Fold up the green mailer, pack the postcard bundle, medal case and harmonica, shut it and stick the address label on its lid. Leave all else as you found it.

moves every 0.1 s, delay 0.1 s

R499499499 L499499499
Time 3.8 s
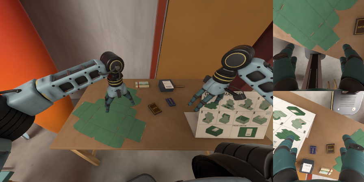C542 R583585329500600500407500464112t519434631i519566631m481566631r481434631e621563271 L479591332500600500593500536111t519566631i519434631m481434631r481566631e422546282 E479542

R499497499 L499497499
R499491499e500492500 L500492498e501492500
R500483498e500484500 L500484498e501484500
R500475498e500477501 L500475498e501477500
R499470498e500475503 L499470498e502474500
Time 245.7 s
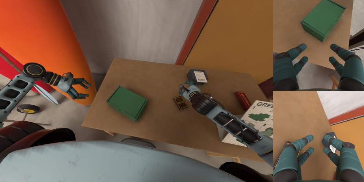C557 R583621341516554583550423541023t519480631i519520631m481520631r481480631e620584235 L425616329564577505509500400056t519536631i519464631m481465631r481536631e380577250 E510557

R564489516514495480500
R565490517514496479500
R565490517514497479500
R565490517514498479500
R561490516513498480500e496510500
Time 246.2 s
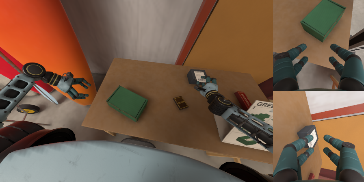C557 R611616349522530593520405525023t519480631i519520631m481520631r481480631e624575230 L425616329564577505509500400056t519536631i519464631m481465631r481536631e380577250 E510557

R542494510509499485500
R522497505
hold
hold
hold
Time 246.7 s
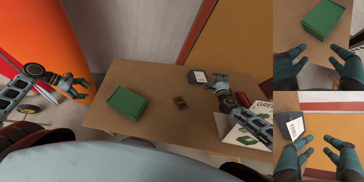C557 R628614354524514596501401514023t519480631i519520631m481520631r481480631e623578230 L425616329564577505509500400056t519536631i519464631m481465631r481536631e380577250 E510557

hold
hold
R500523503
R500547507500501500500
R500565510500502500500e468553515
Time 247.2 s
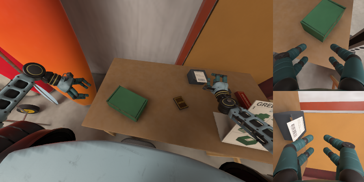C557 R628617355525514596501401514023t519480631i519520631m481520631r481480631e623580231 L425616329564577505509500400056t519536631i519464631m481465631r481536631e380577250 E510557

R500565511e466548520
R499552515e471535524
R499535519
R500519521
R502509520
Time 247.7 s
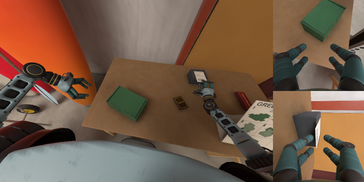C557 R628639362526513596501401513023t519480631i519520631m481520631r481480631e610598239 L425616329564577505509500400056t519536631i519464631m481465631r481536631e380577250 E510557

R502504518
R502500515
R501499510
hold
hold
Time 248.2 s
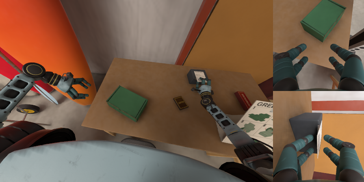C557 R629641369526513596501401514023t519480631i519520631m481520631r481480631e606600247 L425616329564577505509500400056t519536631i519464631m481465631r481536631e380577250 E510557

hold
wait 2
Rt500505500i500495500m500495500r500505500
hold
Rt500505500m500495500r500505500
Rt500505500i500495500m500495500r500505500
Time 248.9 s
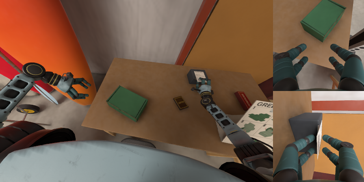C557 R629641369526514595501401514016t519484631i519516631m481517631r481484631e606600248 L425616329564577505509500400056t519536631i519464631m481465631r481536631e380577250 E510557

Rt500505500i500495500m500495500r500505500
Rt500505500m500495500r500505500
Rt500505500i500495500m500495500r500505500
Rt500505500i500495500m500495500r500505500
Rt500505500i500495500m500495500r500505500
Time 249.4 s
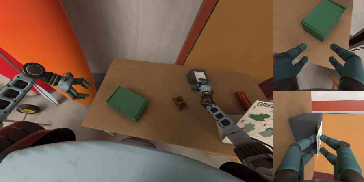C557 R629641369526514595501401514002t519492631i519510631m481510631r481490631e606600248 L425616329564577505509500400056t519536631i519464631m481465631r481536631e380577250 E510557

Rt500501500i500495500m500495500r500505500
R500497499t500503499i500497499m500497499r500503499
R500493498t500506497i500492496m500492496r500508496
R500489497t500508496i500490494m500490494r500511494
R500484495i500492496m500492496r500510495
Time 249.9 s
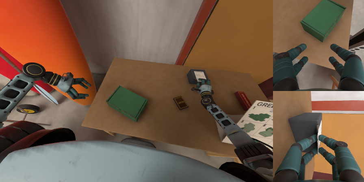C557 R629640368526514595501401514000t519494631i519507631m481506631r481493632e606600247 L425616329564577505509500400056t519536631i519464631m481465631r481536631e380577250 E510557

R500478493i500492496m500491495r500511494
R500472492t499511495i500495498
R499464489t499516493i500493496m500488494r500512494
R497463487t499513494i500491495m500487493r500513493
R498461488i500489494r500514493
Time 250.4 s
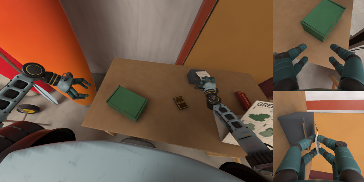C557 R629629366527514595501401514000t519492632i519503629m481506630r481494630e611597242 L425616329564577505509500400056t519536631i519464631m481465631r481536631e380577250 E510557

R499460489t500510495i500490495m500487493
R499467491t500510496
R499479494
hold
hold
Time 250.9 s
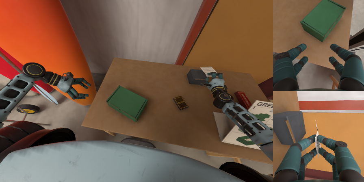C557 R628616362526514595501401514000t519492632i519503628m481506630r481494630e619586236 L425616329564577505509500400056t519536631i519464631m481465631r481536631e380577250 E510557

R500499499
hold
B499503498
Rt500509496i500489495m500487494 B494510493
B488521486
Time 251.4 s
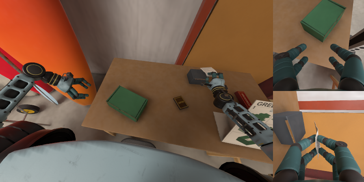C557 R628616362526514595501401514000t519492632i519503628m481506630r481494630e619586236 L425616329564577505509500400056t519536631i519464631m481465631r481536631e380577250 E510557

B482533479
B478543472
B474550467
B471554464
B470557463
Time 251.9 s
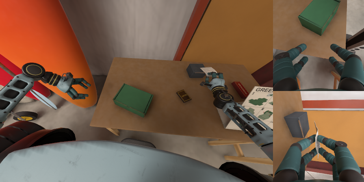C557 R628616362526514596501401514000t519492632i519503629m481506630r481494630e622586239 L425616329564577505509500400056t519536631i519464631m481465631r481536631e383577250 E510557

B471557463
B472554464
Ri500489493 B474549468
B478541473
B483532479
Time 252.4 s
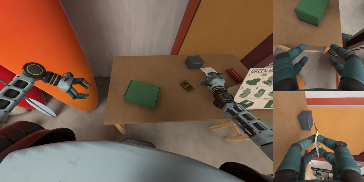C557 R629616362526514596501401514000t519492632i519503628m481506630r481494630e622586239 L426616329564576505509500400056t519536631i519464631m481465631r481536631e383577250 E510557

B489521486
hold
hold
hold
Rt500508497i500488494
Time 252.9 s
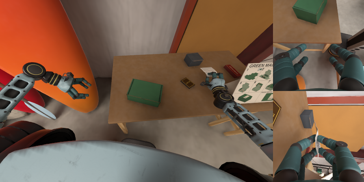C557 R629616362526514595501401514000t519492632i519503628m481506630r481494630e619586236 L426616329564577505509500400056t519536631i519464631m481465631r481536631e380577250 E510557

hold
hold
Ri500487493
hold
hold
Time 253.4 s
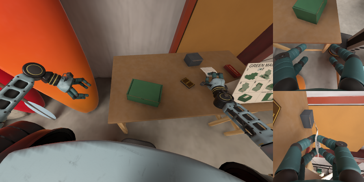C557 R628616362526514595501401514000t519491632i519503628m481506630r481494630e619586236 L426616329564577505509500400056t519536631i519464631m481465631r481536631e380577250 E510557

hold
hold
hold
Le502505501
Le506513501
R498500498 L503500500t500495500i500505500m500505500r500495500e509519502
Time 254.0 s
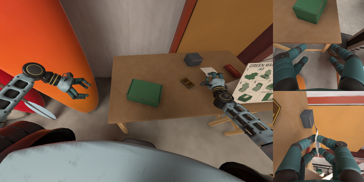C557 R628616362526514595501401514000t519491632i519502628m481506630r481494630e619586236 L425616329564577505509500400056t519536631i519464631m481465631r481536631e380577250 E510557

R479501492500500502500 L523501505499500505500e505512512
R456503485499500503500 L546500512499501510500t500495500i500505500e498494531
R444503481499501504500 L558498515499502512500t500495500i500505500m500505500r500495500e492475544
R445502482499501503500 L557495515500503511500t500495500i500505500r500495500e492463550
R449501484499501503500r499515492 L550494514501503509500t500495500i500505500m500504500e501477548
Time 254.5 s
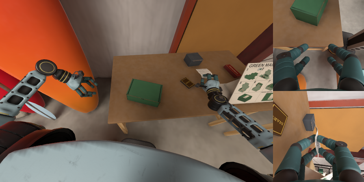C557 R617617358526515595504401515000t519491632i519502628m481506630r481494630e619586234 L438616333557582503507499400045t519530631i519469631m481469631r481531631e381578259 E510557

R446500483500501502500 L550493516501504508500t500495500i500505500m500504500r500496500e519512550
R441499482501502502500 L557491519501506508500t500495500i500505500m500504500r500496500
R434498481501502501500 L566489522502508509500t500495500i500505500m500504500r500496500
R431497481501503500500 L571488523502510511500t500495500i500505500m500504500r500496500
R429497481501503500500e468534508 L573488523503511511500t500495500i500505500m500504500r500496500
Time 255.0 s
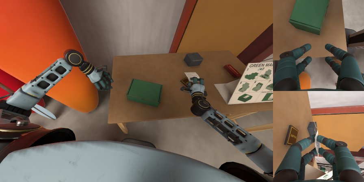C557 R593617351529516594508401515000t519491632i519502628m481506630r481494630e615593234 L461614340545589499500499400030t519522631i519476631m481475631r481525631e390582283 E510557

R429496480502503500500e462535511 L574489522503511511500t500495500i500505500m500504500r500496500
R428495481502503499500e457535513 L574492522503511512500t500495500i500505500m500504500r500496500
R427496481501503499500e451534513 L574495521503510512500t500495500i500505500m500504500r500496500
R427497482500503498500e446531514 L573500520503510514500t500495500i500505500m500504500r500496500
R427498482499504498500e442527515 L573505518503509515500t500495500i500505500m500504500r500496500
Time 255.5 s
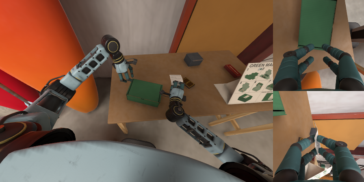C557 R561616342533515593508401513000t519491632i519502628m481506630r481494630e598608238 L492610350528596495483500401016t519515631i519483631m481481631r481519631e421585308 E510557

R427499482497504498500 L572515515505507517500t500495500i500505500m500504500r500502500
R427501483495504499500i499487492m499487493r499515492 L569524511506505518500t500495500i500505500m500501500
R427504483493503500500 L551523506506503515500t500495500i500505500m500498500
R428507483491503500500 L528514502t500496500i500505500
R445506486492502500500 Lt500497500i500505500
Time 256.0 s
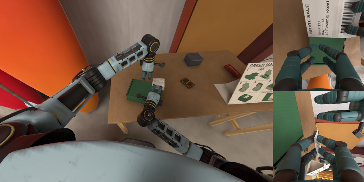C557 R530616335540519590506402518000t519491632i519502628m481506630r481494630e570618243 L521617357502600497473498404001t519507631i519490631m481484631r481520631e457574315 E510557

R467503492 Lt500499499i500501499m500501500
L499501499t500496498i500506497m500506499r500494499
Lt500499500i500504500m500504501r500496501
Li500504500m500504500r500496500
Lt500499500m500503501r500496501
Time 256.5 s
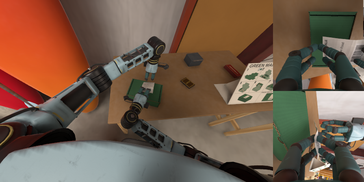C557 R516618332542525587506403525000t519491632i519502628m481506630r481494630e557619244 L524619357500600500473500404000t519505631i519492631m481486630r481517630e461574315 E510557

Lm500505500r500495500
Lr500495500
L499500498m500505500r500495500
Lm500505500r500495500
Lm500505500r500495500
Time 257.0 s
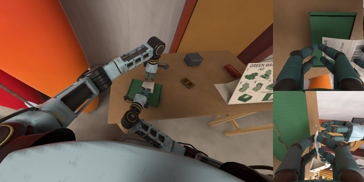C557 R516618332541525588507403525000t519491632i519502628m481506630r481494630e557619244 L524619357500600500473500404000t519506632i519493632m481491631r481511631e461574315 E510557

Lr500495500
Lt500497499i500506498m500503499r500497499
Lt500495498i500508497m500505498r500495498
R501503502 L500500499m500505497r500495497
R503513511500502500500e499498509 L499503500
R505522519500503499500 L499507500
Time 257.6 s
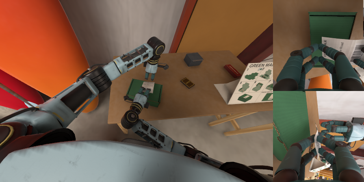C557 R516618332541525588507403525000t519491632i519502628m481506630r481494630e557619244 L523619357500600500473500404000t519506632i519493632m481495631r481507631e460574315 E510557

R505525520500503499500 L499511499
R503522514499501500500 L500513498r500496498
R501516506496500501500 L500514497t500496498i500507497
R500511500493500503500 L499515497
R500508498490500503500 L499517497i500506497
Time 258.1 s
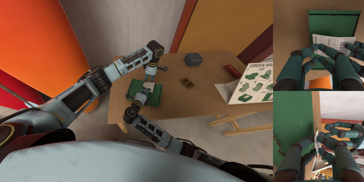C557 R518628339544526586507404526000t519491632i519502628m481506630r481494630e556618248 L523623357500600499473500404000t519506631i519493632m481495631r481507631e460576314 E510557

R499505498488500504500t500509496i499487493m499487494r499516491 L499520497
R500503498487500504500 L499520497t500497498
R499501498487500504500 L499518497m500504498r500496498
L499516498
L500514499i500505497
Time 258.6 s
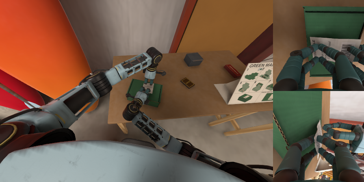C557 R518631338543543580512410542000t519491632i519502628m481506630r481494630e554618247 L523632356500600499473500404000t519506631i519494632m481495631r481507631e460579313 E510557

L500511499
L500509499t500497499r500497499
Ri499488493m499487493r499514492 L500508499t500495498i500508496m500507497r500493497
L500507499t500491496i500513494m500512494r500488494
Lt500489495i500515493m500513493r500486493
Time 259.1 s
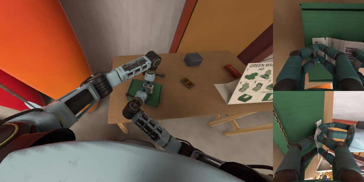C557 R518631338542546578513412545000t519491632i519503628m481505630r481494630e553618248 L523636357500600500473500404000t519506631i519494630m481495630r481508630e461581312 E510557

hold
Lm500513494r500487494
Ri499488493m499488494r499515492 Li500515493
hold
Rt500506498i500492496m499492496r499510495 Lt500489496i500516493
Rt500501499i500498499m500498499r500502499
Rt500498500i500501500m500502500r500498500
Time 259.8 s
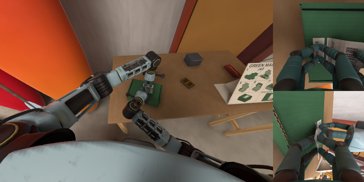C557 R518631339542546578513412545000t519492632i519503628m481505630r481493630e553618248 L523636357501600500473500404000t519506631i519495630m481496630r481507630e461581312 E510557

Rt500496500i500504500m500504500r500496500
Rt500493500i500508501m500507500r500493500 L500507499500500501500t500489495
Rt500485499i500517502m500514501r500484500
Rt500486498i500514502m500513501r500483500
Rt500489498i500510502r500485500
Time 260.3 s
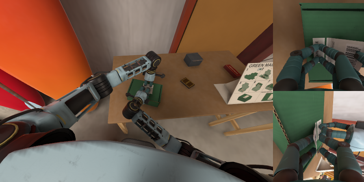C557 R518631339542546578513411545012t519483632i519511629m481512630r481485631e553618248 L523636357501600500473500404000t519505631i519495631m481496630r481507630e461581313 E510557

Rt500495498i500505501r500490499
Rt500497499i500503501r500492500
Rt500505499i500492498m500491498r500509499
R500500499t500514497i500480492m500479492r500524493
Rt500521494i500471486m500471486r500534487
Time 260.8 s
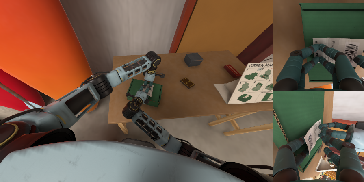C557 R518631339542545578513411545032t519472630i519520631m481520631r481472630e553618248 L523636357501600500472500404000t519505631i519495631m481496630r481507630e461581312 E510557

Rt500516495i500478489m500478489r500526489
Rt500509498i500489496m500489496r500516494
Rt500503501i500500503m500497501r500507499
Rt500499502i500504504m500501503r500502501
Rt500496502i500505503m500504503r500499501
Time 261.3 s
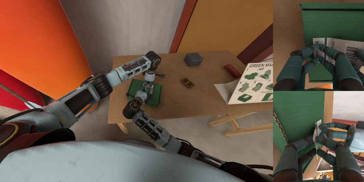C557 R518631339542546578513411545000t519487628i519500624m481502625r481490628e553618248 L523636357501600500472500404000t519506631i519495631m481496630r481507630e461581312 E510557

Rt500495501i500506502m500505502r500496501
Rt500495501i500508503m500507503r500496501
Rt500498500i500504501m500503501r500498500
Rt500502500i500498500m500498500r500502500
Rt500502499i500497498m500497498r500501499
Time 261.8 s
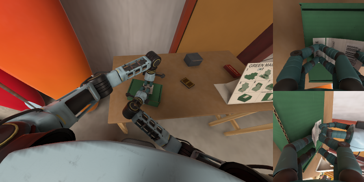C557 R518631339542546578513411545010t519482630i519508628m481508629r481486630e553618248 L523636357501600500473500404000t519506631i519495631m481496630r481507630e461581313 E510557

Rt500499500i500499499m500500499r500499500
Rt500494500i500508500m500508500r500494500
Rt500491501i500513502m500514502r500491501
Rt500490501i500514503m500514503r500490501
Rt500492501i500510502m500510502r500491501
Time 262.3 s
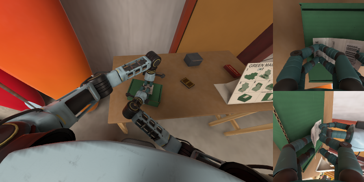C557 R518631339542546578513411545017t519478630i519512628m481512628r481482630e553618248 L523636357501600500472500404000t519506631i519495631m481496630r481507630e461581313 E510557

Rt500494501i500507502m500506502r500493501
Rt500499501i500500501m500499501r500500501
R501500500t500506499i500493499m500492498r500509498
Rt500512498i500486496m500485496r500517496
Rt500512497i500485495m500485495r500518495
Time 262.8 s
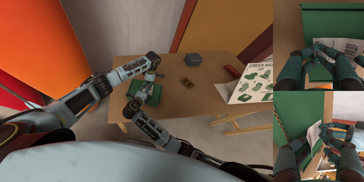C557 R518631339542546578513411545031t519472631i519520630m481519631r481476631e553618248 L523636357501600500472500404000t519506631i519495631m481496630r481507630e461581313 E510557

Rt500505499i500493498m500493498r500509498
Rt500503500i500496500m500497500r500505499
Ri500500502m500500501r500501501
Rt500500501i500501501m500501501r500499501
Rt500499500i500501500m500500499r500499500
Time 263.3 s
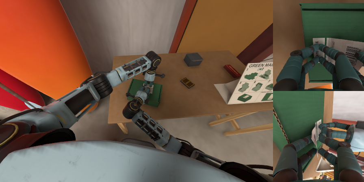C557 R518631339542546578513411545008t519484629i519507628m481507628r481489629e553618248 L523636357501600500472500404000t519506631i519495631m481496630r481507630e461581312 E510557

Rt500498499i500502498m500501499r500498499
Rt500496499i500503499m500504499r500496499
Rt500495500i500505500m500505501r500495500
hold
Rm500503500
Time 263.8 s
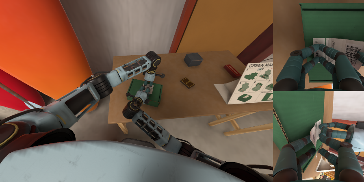C557 R518631339542546578513411545015t519480629i519511627m481510627r481485629e553618248 L523636357501600500472500404000t519506631i519495631m481496630r481507630e461581312 E510557

Rt500498500m500501500
hold
hold
hold
hold
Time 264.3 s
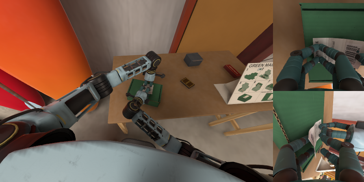C557 R518631339542546578513411545020t519477629i519513628m481512628r481482629e553618248 L523636357501600500472500404000t519506631i519495631m481496630r481507630e461581312 E510557

R500500499t500495501i500509502m500509502r500493501
R500499498t500493501i500511502m500512502r500490501
R499499497t500492502i500512503m500513503r500488502
R499498496t500493501i500508502m500509502r500490501
R499498495i500505501r500492501
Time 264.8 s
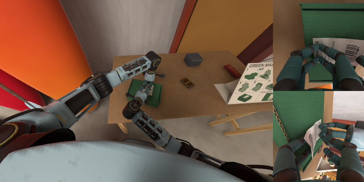C557 R518631338542546578513411545036t519470631i519522630m481522630r481474630e553618248 L523636357501600500472500404000t519506631i519495631m481496630r481507630e461581312 E510557

R499498494i500503501m500503501r500494501
R499498492t500501500i500498500m500498500r500501500
R498498492t500507499i500491498m500491498r500510498
R498498491499500500500t500513498i500484496m500484496r500519495
R498499493t500515496i500482494m500482494r500522493
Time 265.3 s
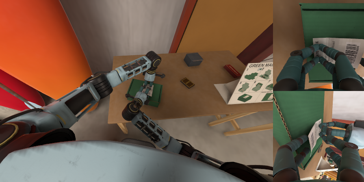C557 R517630336542545579513411544039t519469631i519524631m481524631r481471631e553618247 L523636357501600500472500404000t519506631i519495631m481496630r481507630e461581312 E510557

R498499493t500499501i500509502m500508502r500496502
R498499492m500514503r500488503
R498498490r500486504
R497498488
R495496482
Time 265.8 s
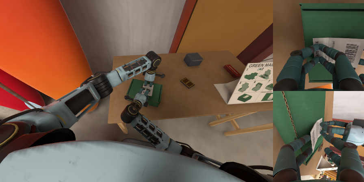C557 R516629333542546578513412545036t519473631i519525631m481525631r481475631e553619245 L523636357501600500472500404000t519506631i519495631m481496630r481507630e461581313 E510557

R493493475i500501500e501502491
R491490469
R491488467
R492488470
R494489475e494501484
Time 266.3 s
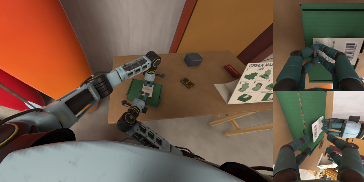C557 R513626322542546578513412545039t519473631i519528631m481527631r481472631e553619241 L523636357501600500472500404000t519506631i519495631m481496630r481507630e461581313 E510557

R496492485e494500488
hold
R500498498
hold
hold
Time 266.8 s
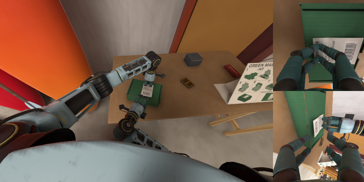C557 R511623316542546578513412545039t519473631i519528631m481528631r481472631e552620236 L523636357501600500472500404000t519506631i519495631m481496630r481507630e461581313 E510557

L499504499i500515493
L499501499t500495497i500508495m500506496r500492496
L498497497t500505499i500496499m500494499r500503499
L498492494t500512500i500487500m500486501r500511501e494498503
L497490488t500512501i500487501m500487501r500512501e489500503
